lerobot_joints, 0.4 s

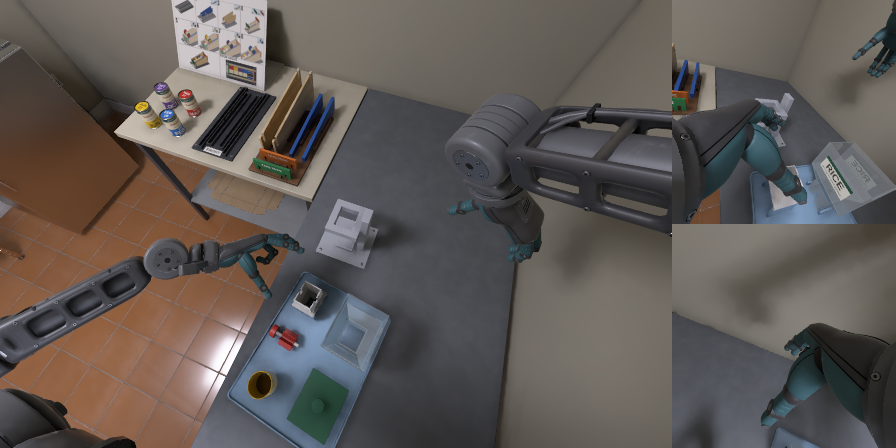R joints 134 12 -136 100 116 -82 162, 511 -133 372, 15 12 -98, -11 -99 -13, 96, tips 15 -12 123, 21 106 124, 4 106 125, -13 107 122. L joints -40 58 9 129 99 -31 7, 346 200 208, -11 -80 -58, -99 14 -1, 96, tips 15 12 123, 24 -105 124, 6 -106 125, -10 -40 66. Torso joints 500. Base. Head 22 63. Camera 218 24 804, 42 17 -89, 38 -93 0
{"right_j1.pos": 134.3, "right_j2.pos": 11.9, "right_j3.pos": -136.4, "right_j4.pos": 99.9, "right_j5.pos": 115.9, "right_j6.pos": -82.4, "right_j7.pos": 161.8, "right_grip.pos": 100, "right_thumb_x.pos": 14.9, "right_thumb_y.pos": -12.0, "right_thumb_z.pos": 123.1, "right_index_x.pos": 21.1, "right_index_y.pos": 105.6, "right_index_z.pos": 124.2, "right_middle_x.pos": 3.9, "right_middle_y.pos": 106.3, "right_middle_z.pos": 125.3, "right_ring_x.pos": -12.5, "right_ring_y.pos": 106.7, "right_ring_z.pos": 121.6, "left_j1.pos": -40.4, "left_j2.pos": 58.0, "left_j3.pos": 8.9, "left_j4.pos": 129.4, "left_j5.pos": 98.7, "left_j6.pos": -30.9, "left_j7.pos": 7.2, "left_grip.pos": 100, "left_thumb_x.pos": 15.0, "left_thumb_y.pos": 12.3, "left_thumb_z.pos": 123.0, "left_index_x.pos": 23.9, "left_index_y.pos": -105.4, "left_index_z.pos": 124.4, "left_middle_x.pos": 5.9, "left_middle_y.pos": -106.2, "left_middle_z.pos": 125.3, "left_ring_x.pos": -10.2, "left_ring_y.pos": -40.3, "left_ring_z.pos": 66.1, "t1.pos": 500.4, "forward.pos": 0.0, "left.pos": 0.0, "turn_left.pos": 0.0, "pan.pos": 22.1, "tilt.pos": 63.3}

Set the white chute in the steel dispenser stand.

{"right_j1.pos": 134.3, "right_j2.pos": 11.9, "right_j3.pos": -136.4, "right_j4.pos": 99.9, "right_j5.pos": 115.9, "right_j6.pos": -82.4, "right_j7.pos": 161.9, "right_grip.pos": 100, "right_thumb_x.pos": 14.9, "right_thumb_y.pos": -12.0, "right_thumb_z.pos": 123.1, "right_index_x.pos": 21.1, "right_index_y.pos": 105.6, "right_index_z.pos": 124.3, "right_middle_x.pos": 3.9, "right_middle_y.pos": 106.3, "right_middle_z.pos": 125.3, "right_ring_x.pos": -12.6, "right_ring_y.pos": 106.7, "right_ring_z.pos": 121.6, "left_j1.pos": -42.2, "left_j2.pos": 58.3, "left_j3.pos": 8.9, "left_j4.pos": 128.7, "left_j5.pos": 101.1, "left_j6.pos": -28.9, "left_j7.pos": 5.2, "left_grip.pos": 100, "left_thumb_x.pos": 15.0, "left_thumb_y.pos": 12.0, "left_thumb_z.pos": 123.1, "left_index_x.pos": 23.6, "left_index_y.pos": -105.5, "left_index_z.pos": 124.3, "left_middle_x.pos": 5.5, "left_middle_y.pos": -106.2, "left_middle_z.pos": 125.3, "left_ring_x.pos": -10.2, "left_ring_y.pos": -39.7, "left_ring_z.pos": 66.1, "t1.pos": 500.5, "forward.pos": -0.2, "left.pos": 0.0, "turn_left.pos": 0.0, "pan.pos": 22.0, "tilt.pos": 63.3}
